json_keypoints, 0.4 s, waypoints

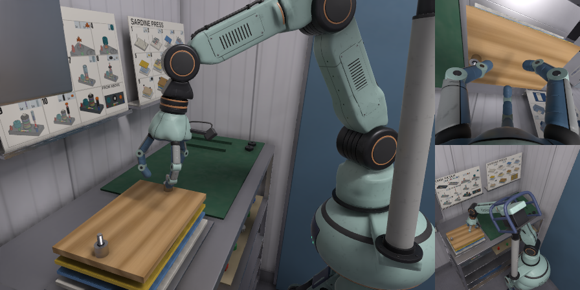R 426 323 1086, 10 14 -99, 19 97 16, 59, tips 0 -37 147, 33 19 146, -32 19 147. Base. Camera 123 815 1381, 31 -88 -36, -94 -35 4
{"arm": {"points": [414.6, 306.5, 1203.7, 418.7, 285.0, 1079.3, 434.1, 361.7, 1091.8], "thumb": [0.0, -37.4, 146.9], "index": [32.9, 19.3, 146.4], "middle": [-32.4, 18.7, 146.7]}, "base": [0.0, 0.0, 0.000]}

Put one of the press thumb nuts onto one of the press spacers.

{"arm": {"points": [406.8, 156.6, 1196.5, 406.2, 131.3, 1072.7, 425.6, 207.7, 1082.5], "thumb": [0.0, -37.5, 146.9], "index": [33.0, 19.3, 146.4], "middle": [-32.7, 18.5, 146.7]}}
